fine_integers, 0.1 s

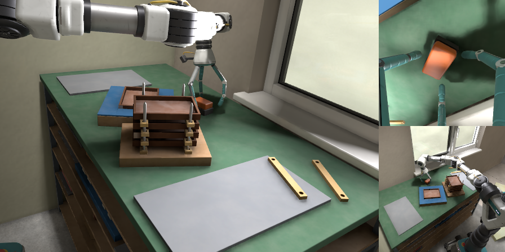R 373 -752 834, -22 -10 -97, 55 -83 -4, 92, tips 0 -53 199, 45 27 199, -45 26 199. Base. Camera -738 -484 1290, 88 -17 -44, -15 -99 8
37293,-75181,83378,29531,8989,-3733,9204,0,-5337,19922,4466,2651,19909,-4487,2619,19921,0,0,0

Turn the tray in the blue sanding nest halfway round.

37369,-75093,85479,29573,8858,-3683,11780,0,-6749,19928,5872,3374,19912,-5834,3343,19923,-6,7,-2
